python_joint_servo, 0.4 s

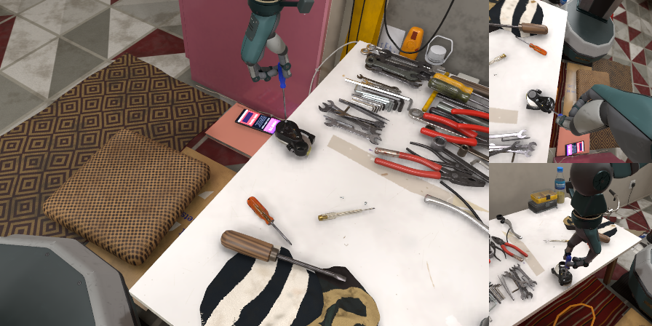R joints 17 58 60 63 -162, 686 -215 549, 48 -34 -81, -67 46 -59, 0, tips 29 42 123, 18 60 107, 4 48 120. Torso joints 286. Camera 80 -556 1086, 53 37 -76, 58 -82 0
arm.servo_j([0.293, 1.014, 1.043, 1.105, -2.823])
arm.gripper.move(0.000)
arm.move_thumb(0.029, 0.042, 0.123)
arm.move_index(0.018, 0.060, 0.107)
arm.move_middle(0.004, 0.048, 0.120)
torso.move(0.286)

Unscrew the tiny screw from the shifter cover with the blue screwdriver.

arm.servo_j([0.284, 0.966, 1.143, 0.883, -2.086])
arm.move_thumb(0.023, 0.044, 0.123)
arm.move_index(0.018, 0.059, 0.107)
arm.move_middle(0.004, 0.047, 0.120)
